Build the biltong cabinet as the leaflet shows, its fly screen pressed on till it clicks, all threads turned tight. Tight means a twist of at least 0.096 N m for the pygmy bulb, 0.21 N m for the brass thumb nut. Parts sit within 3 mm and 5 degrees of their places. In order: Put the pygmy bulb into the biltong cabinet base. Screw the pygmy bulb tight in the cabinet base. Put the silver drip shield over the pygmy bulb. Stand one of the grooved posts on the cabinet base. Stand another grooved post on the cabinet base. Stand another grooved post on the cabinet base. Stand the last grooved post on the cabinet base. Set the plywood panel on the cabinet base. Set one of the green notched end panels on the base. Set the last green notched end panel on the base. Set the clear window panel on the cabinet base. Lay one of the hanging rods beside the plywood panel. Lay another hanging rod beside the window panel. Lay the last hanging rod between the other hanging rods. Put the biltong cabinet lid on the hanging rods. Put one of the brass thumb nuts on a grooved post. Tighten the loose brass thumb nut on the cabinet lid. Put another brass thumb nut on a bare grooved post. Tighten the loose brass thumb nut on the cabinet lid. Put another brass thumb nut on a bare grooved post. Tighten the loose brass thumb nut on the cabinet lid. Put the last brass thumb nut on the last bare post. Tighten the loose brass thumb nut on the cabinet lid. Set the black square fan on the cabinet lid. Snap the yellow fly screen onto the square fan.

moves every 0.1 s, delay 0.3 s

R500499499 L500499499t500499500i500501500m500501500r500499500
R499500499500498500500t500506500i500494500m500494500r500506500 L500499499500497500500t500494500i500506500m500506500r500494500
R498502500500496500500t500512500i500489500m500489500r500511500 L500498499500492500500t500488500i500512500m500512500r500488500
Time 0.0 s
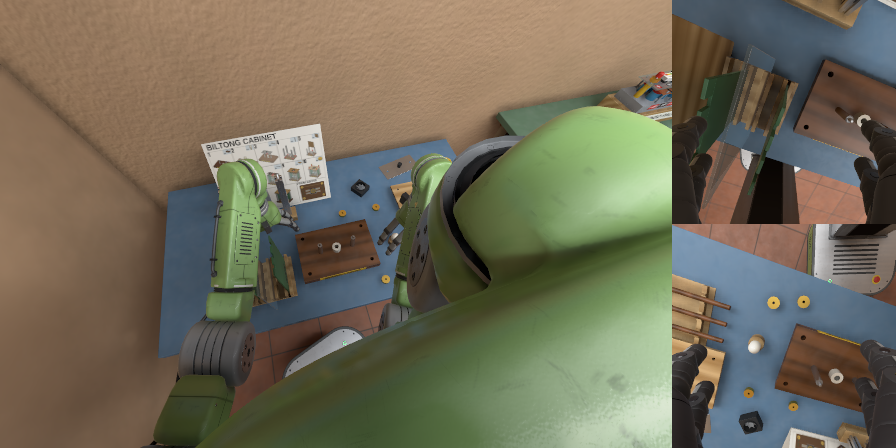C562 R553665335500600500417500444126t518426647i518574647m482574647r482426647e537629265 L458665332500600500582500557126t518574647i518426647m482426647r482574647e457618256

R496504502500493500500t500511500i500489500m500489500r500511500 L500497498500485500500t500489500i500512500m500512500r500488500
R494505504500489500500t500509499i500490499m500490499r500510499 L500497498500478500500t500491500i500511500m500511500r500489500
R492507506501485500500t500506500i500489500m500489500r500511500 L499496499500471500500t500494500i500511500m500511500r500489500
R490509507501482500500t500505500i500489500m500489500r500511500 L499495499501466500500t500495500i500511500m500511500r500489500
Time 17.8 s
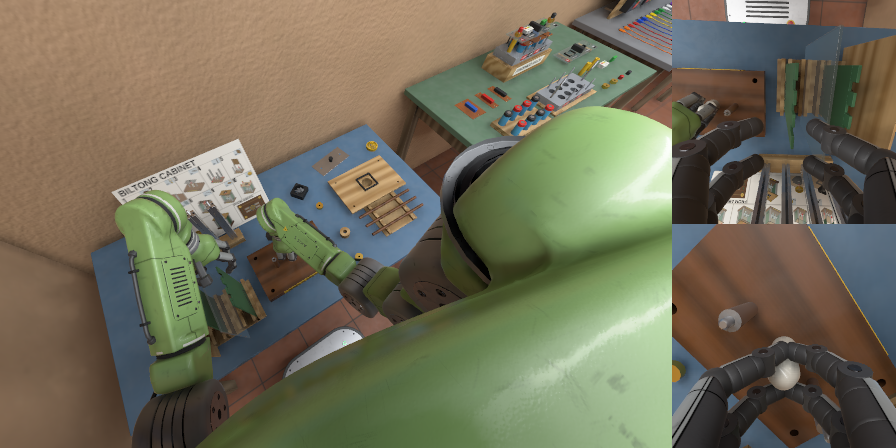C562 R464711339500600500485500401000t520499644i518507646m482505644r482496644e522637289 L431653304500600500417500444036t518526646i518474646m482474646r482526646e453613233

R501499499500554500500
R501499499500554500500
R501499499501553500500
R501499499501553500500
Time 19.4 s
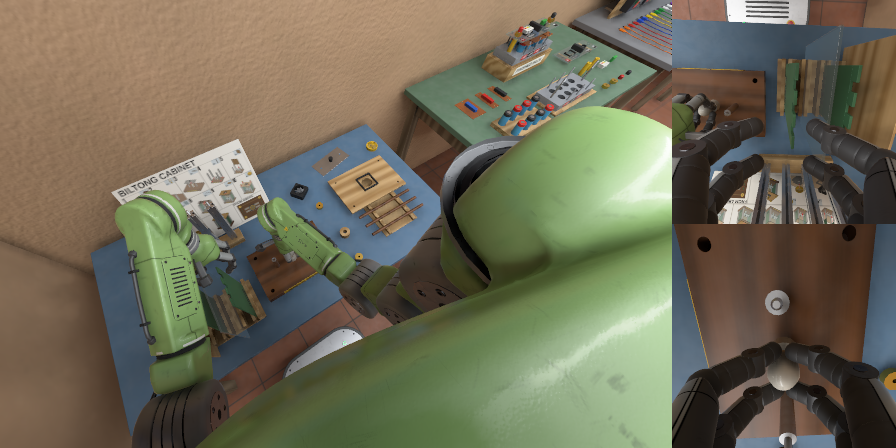C562 R464711339500600500448500585008t519487645i518511645m482512645r482489645e522639289 L431653304500600500417500444036t518526646i518474646m482474646r482526646e453613233

R501499500r500502500
R501498500500496500500
R501498499500477500500t500501500
R501498499500457500500
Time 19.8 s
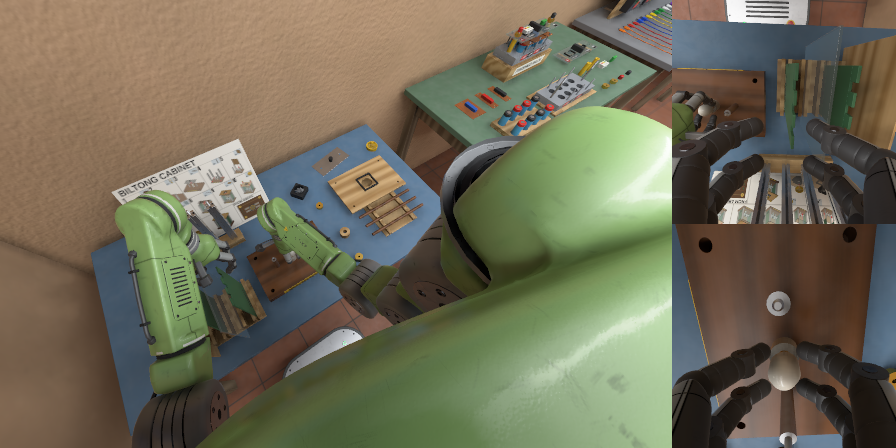C562 R464711339500600500448500585021t518481646i518519647m482519647r482480647e522639289 L431653304500600500417500444036t518526646i518474646m482474646r482526646e453613233

R500499499500446500500
R500499499500444500500
R500500499500443500500
R501500499500444500500
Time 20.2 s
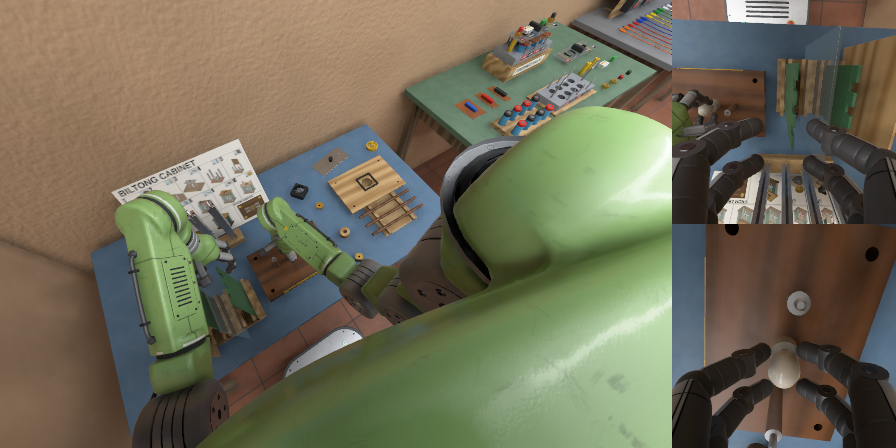C562 R464711339500600500423500564021t518482646i518519647m482518647r482482647e522638289 L431653304500600500417500444036t518526646i518474646m482474646r482526646e453613233

R501500499500444500500
R501499500500444500500
R500499500500443500500
R500499499500444500500
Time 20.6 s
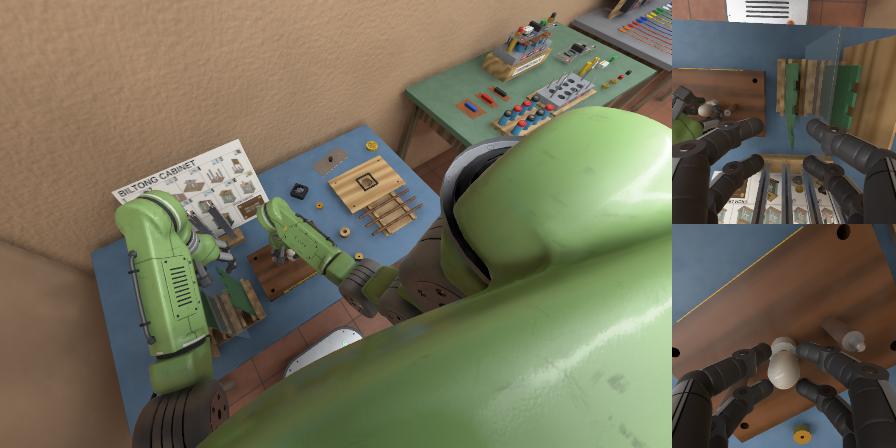C562 R464711339500600500401500487020t518482646i518519647m482518647r482482647e522638289 L431653304500600500417500444036t518526646i518474646m482474646r482526646e453613233

R500500499500444500500
R501499499500444500500
R501499499500444500500
R501500499500443500500
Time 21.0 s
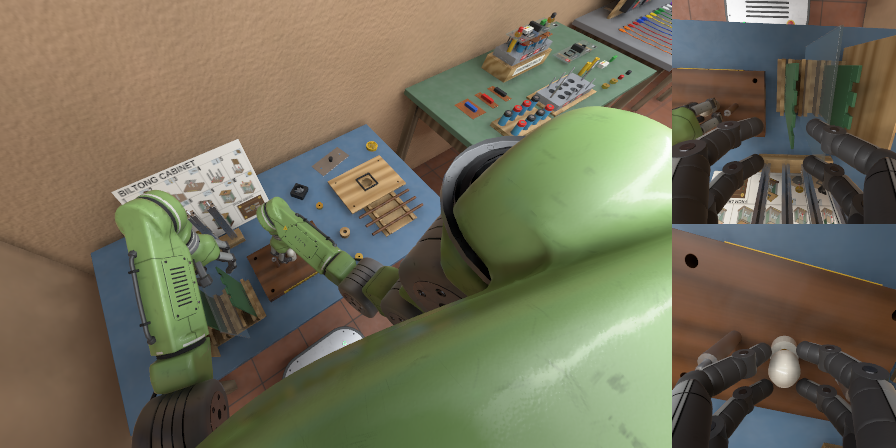C562 R464711339500600500442500418020t518482646i518519647m482518647r482482647e522637289 L431653304500600500417500444036t518526646i518474646m482474646r482526646e453613233

R500499500500443500500
R500499499500444500500
R500499499500444500500
R501500499500444500500
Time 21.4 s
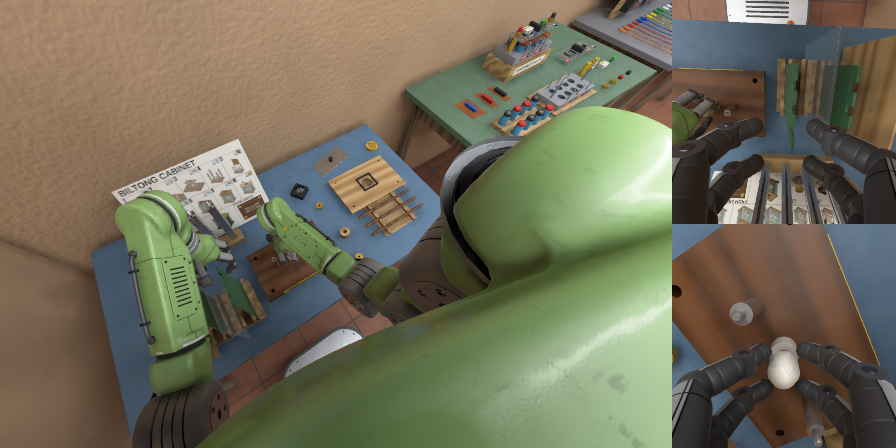C562 R464711339500600500521500402020t518482646i518519647m482518647r482482647e522637289 L431653304500600500417500444036t518526646i518474646m482474646r482526646e453613233

R501500499500444500500
R501499499500443500500
R500499500500443500500
R500499500500444500500
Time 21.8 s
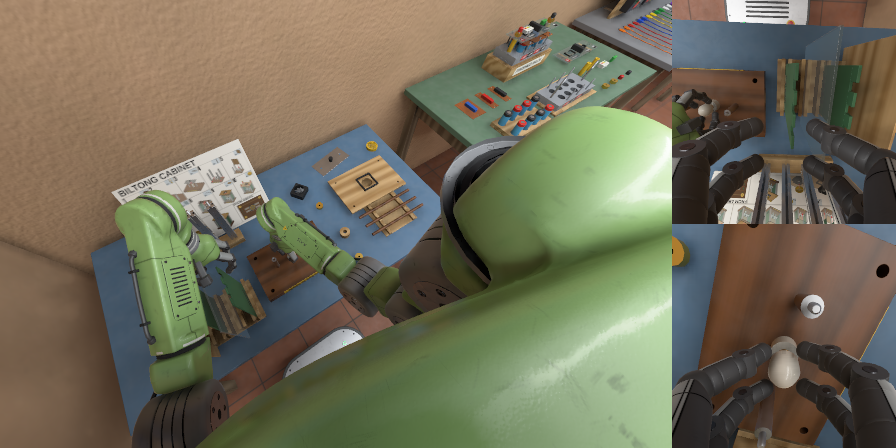C562 R464711339500600500586500449020t518482646i518519647m482518647r482482647e522636289 L431653304500600500417500444036t518526646i518474646m482474646r482526646e453613233

R501500499499444500500
R501499499500443500500
R501499499500444500500
R500499500500444500500
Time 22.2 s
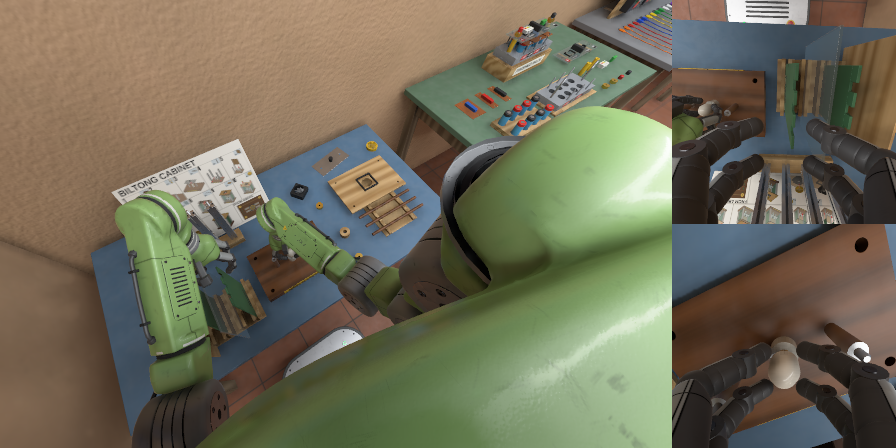C562 R464711339500600500596500529020t518482646i518519647m482518647r482482647e521635289 L431653304500600500417500444036t518526646i518474646m482474646r482526646e453613233

R501500499499443500500
R501500499500447500500t500502500i500496500m500497500r500503500
R501500499500467500500t500505500i500494500m500495500r500506500
R500500500500487500500i500494500m500495500
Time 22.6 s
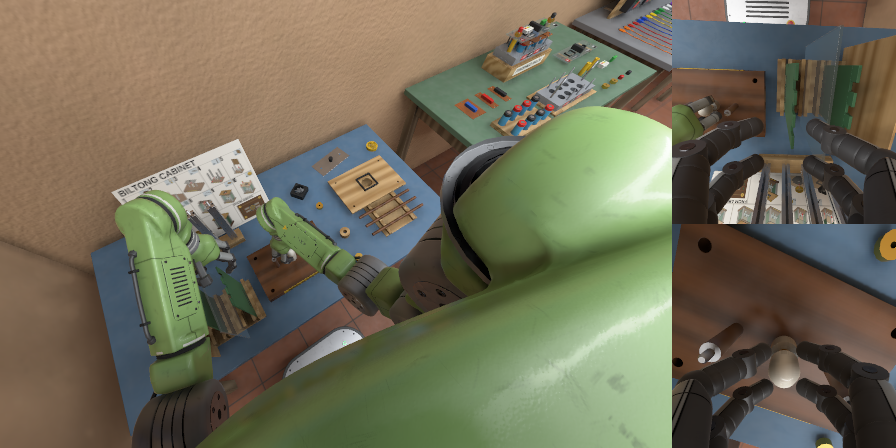C562 R464711339500600500543500590020t518482646i518519647m482518647r482482647e521634289 L431653304500600500417500444036t518526646i518474646m482474646r482526646e453613233

R500500500t500505500i500494500m500495500r500506500
R500501499t500504500i500494499m500495500r500506500
R500501499t500505500i500494499m500495500r500506500
Rt500499500i500497500m500495500r500506500
